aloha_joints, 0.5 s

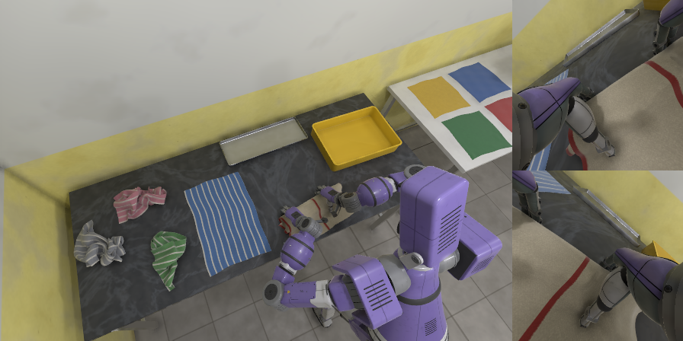R joints 96 26 -99 113 27 -78 88, 469 12 16, 2 0 -100, 99 15 2, 96, tips 15 -11 123, 21 104 125, 4 104 125, -13 105 122. L joints 45 50 -43 129 16 -84 64, 442 193 18, 2 0 -100, -99 -15 -2, 96, tips 15 10 123, 21 -102 125, 4 -104 126, -12 -104 122. Torso joints 428. Base. Camera 98 532 1308, 45 -19 -87, -38 -92 0
[0.789, 0.873, -0.745, 2.255, 0.271, -1.464, 1.118, 1.00, 0.015, 0.010, 0.123, 0.021, -0.102, 0.125, 0.004, -0.104, 0.126, -0.012, -0.104, 0.122, 1.672, 0.447, -1.726, 1.965, 0.478, -1.366, 1.543, 1.00, 0.015, -0.011, 0.123, 0.021, 0.104, 0.125, 0.004, 0.104, 0.125, -0.013, 0.105, 0.122, 0.428, 0.000, 0.000, 0.000]

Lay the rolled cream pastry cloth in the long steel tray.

[0.786, 0.872, -0.746, 2.251, 0.266, -1.458, 1.119, 0.73, 0.015, -0.008, 0.125, 0.021, -0.091, 0.126, 0.004, -0.089, 0.125, -0.012, -0.089, 0.122, 1.668, 0.447, -1.727, 1.962, 0.473, -1.363, 1.543, 0.72, 0.015, 0.006, 0.124, 0.021, 0.088, 0.126, 0.004, 0.089, 0.125, -0.013, 0.091, 0.122, 0.428, 0.000, 0.000, 0.000]
